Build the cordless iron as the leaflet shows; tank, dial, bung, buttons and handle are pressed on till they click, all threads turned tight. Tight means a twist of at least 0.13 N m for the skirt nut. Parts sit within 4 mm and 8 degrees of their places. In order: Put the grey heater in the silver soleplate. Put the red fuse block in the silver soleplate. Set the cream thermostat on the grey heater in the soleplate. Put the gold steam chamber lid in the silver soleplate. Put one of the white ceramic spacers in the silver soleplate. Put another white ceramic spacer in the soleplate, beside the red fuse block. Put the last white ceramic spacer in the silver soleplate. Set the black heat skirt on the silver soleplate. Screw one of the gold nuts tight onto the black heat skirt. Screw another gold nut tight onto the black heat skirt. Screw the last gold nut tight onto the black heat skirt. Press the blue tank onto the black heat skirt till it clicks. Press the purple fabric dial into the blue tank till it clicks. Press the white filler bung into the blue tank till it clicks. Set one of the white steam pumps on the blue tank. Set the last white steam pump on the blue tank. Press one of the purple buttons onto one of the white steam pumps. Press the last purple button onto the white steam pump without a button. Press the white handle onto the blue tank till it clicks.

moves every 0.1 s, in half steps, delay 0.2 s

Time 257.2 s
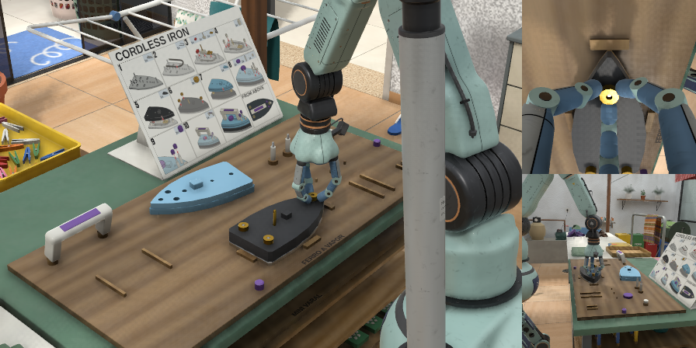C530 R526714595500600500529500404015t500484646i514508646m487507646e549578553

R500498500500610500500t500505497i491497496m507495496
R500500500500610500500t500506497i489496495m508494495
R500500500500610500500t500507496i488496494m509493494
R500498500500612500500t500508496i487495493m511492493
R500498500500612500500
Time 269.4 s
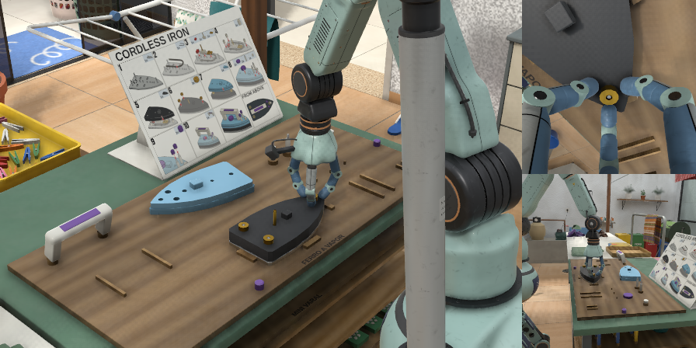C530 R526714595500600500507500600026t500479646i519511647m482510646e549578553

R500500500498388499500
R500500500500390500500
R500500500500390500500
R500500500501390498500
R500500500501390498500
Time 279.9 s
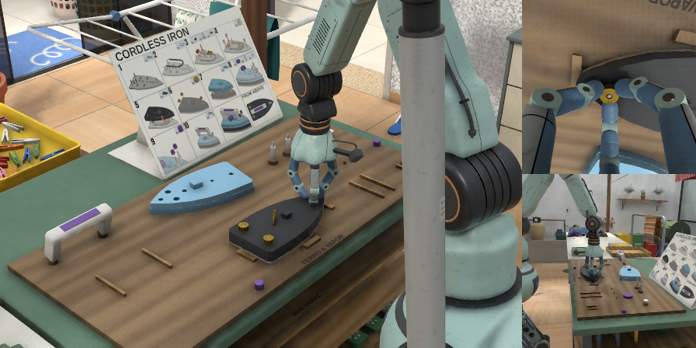C530 R526714595500600500409500459014t500485646i514507646m488508646e549579553

R500498500499604502500i485492492
R500498500500604500500
R500500500500604500500
R500500500500604500500
R500498500500604500500
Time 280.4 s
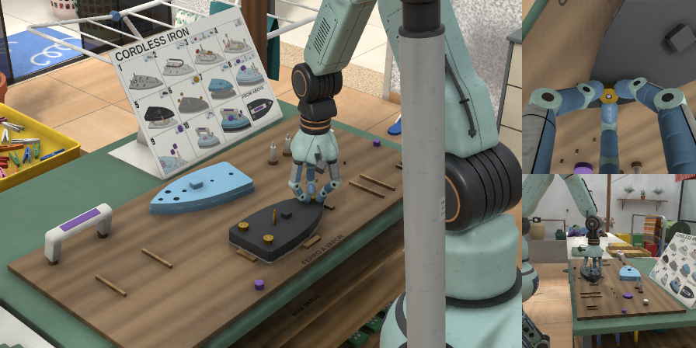C530 R526714595500600500414500552014t500485646i513507646m488507646e549579553

R500498500500604500500
R500500500502602501500
R498500499502592501500
R498498499500580500500i485493492m514488491
R500498500499574502500
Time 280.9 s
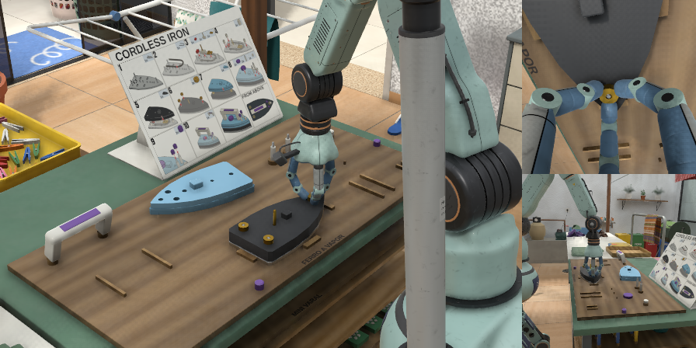C530 R526714595500600500501500600014t500485646i514507646m488508646e549579553

R500500500499574502500
R498498499500574500500
R497498501500576500500
R499500502500576500500i483495492m513489492
R499500502500574500500
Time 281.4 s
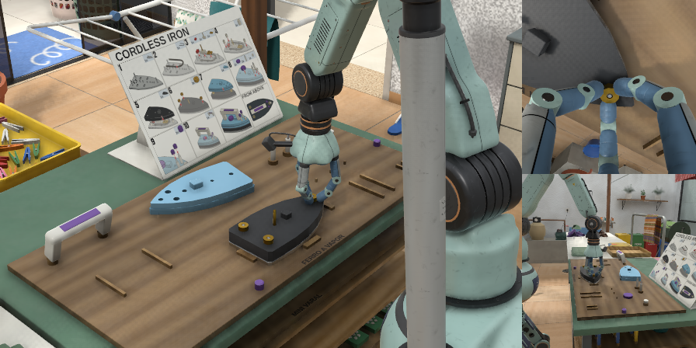C530 R526714595500600500559500580013t500486646i515505646m488506646e549578553

R499500502500574500500i481497491m512490492
R499500502502576501500
R501500503502574501500
R502500501500568500500i482501492m512486490
R500500500500544500500i482503492m512483490
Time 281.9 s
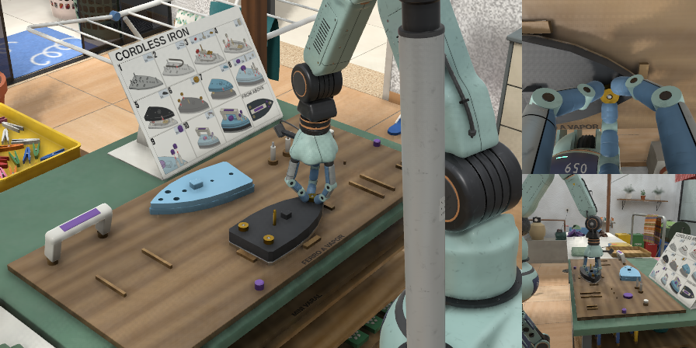C530 R525714595500600500597500523013t500486646i515502646m488509646e549578553

R500500500500516500500i482505493m511482490
hold
Ri481506493m511481490
Rt500508496i487501495m511489493
Rt500503499i495501499m503495498
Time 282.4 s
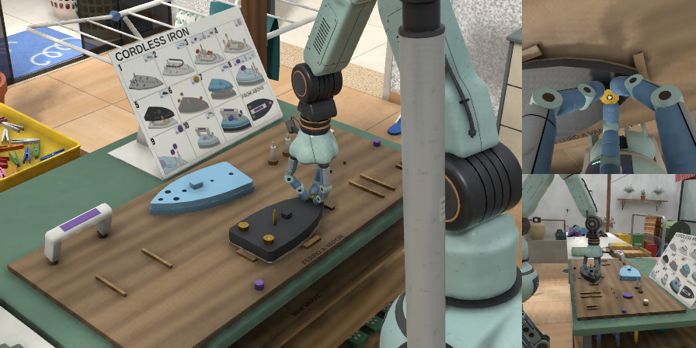C530 R525714595500600500600500497013t500486645i514502645m488510646e549579553

R500500500500502500500t500499500i501500500m499500500
Rt500497500i503502500m497501500
Rt500495500i504503500m495502500
Rt500491500i506508500m492502500
Rt500493501i504508501
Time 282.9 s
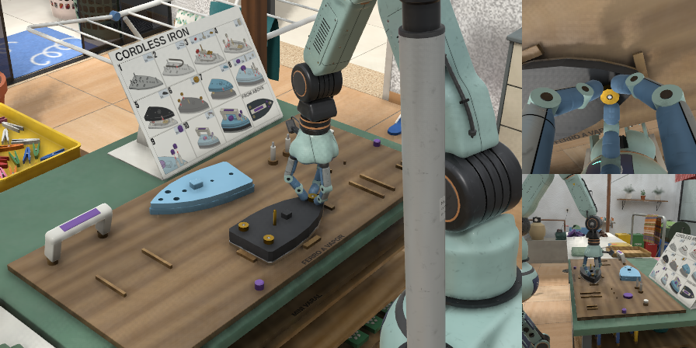C530 R526714595500600500600500497019t500483646i517503646m486511646e549579553

Ri502507501m496500500
hold
hold
R493482501500492500500i500501500
R480466504500484500500
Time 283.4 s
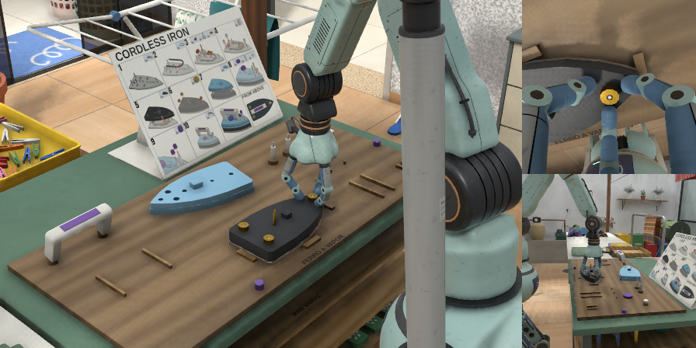C530 R525714595500600500600500497031t500476647i521511647m479512647e549579553

R450466513500478500500
R422478522500474500500
R405488527500472500500
R400494528500472500500
R401496526499472502500
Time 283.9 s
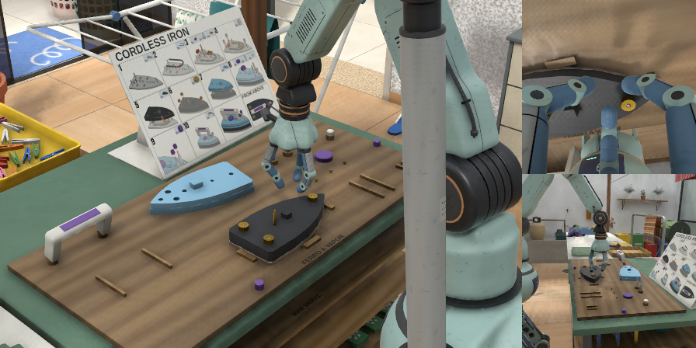C530 R513707599500600500599500515032t500476647i521512647m479512647e547578551

R403498527499472502500
R402500529500472500500
R402504529500472500500
R403504527499472502500
R408506525499472502500
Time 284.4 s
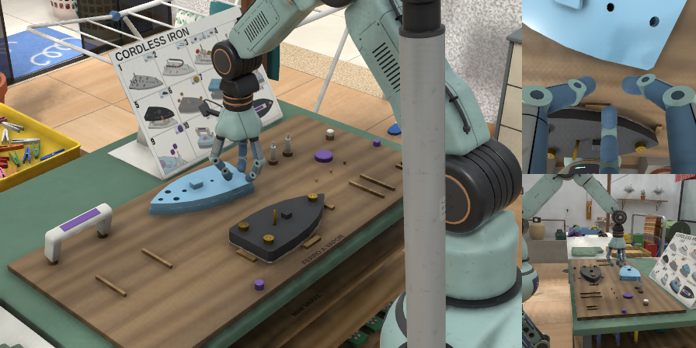C530 R486707606501600499591499541032t500476647i521512647m479512647e534588557

R425506521501476503500
R445506515501482503500
R472504509
hold
R500500500
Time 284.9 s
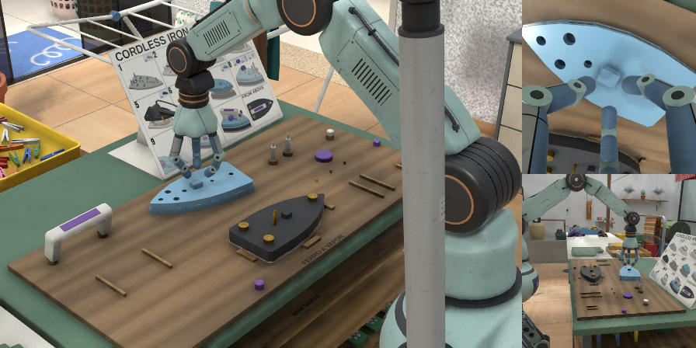C530 R466708611500600499581500559032t500476647i521512647m479512647e522601562

hold
R501498498500496500500t500501500
R507486490500480500500t500504498i495497498m505497498
R515474476500462500500t500502500i498499500m502499500
R528476451500444500500t500504499i494497498m505497498
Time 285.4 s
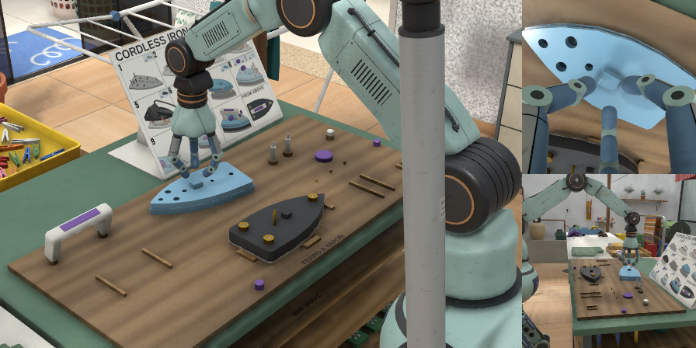C530 R466707611500600499577501564030t500477646i520511646m480512646e523601561

R543486429500432500500t500508497i490495495m510494495
R550494417500426500500t500502499i498499499m502498499
R553500416498424499500t500497501i504502502m496502502
R554506414499424497500
R554510414499424497500
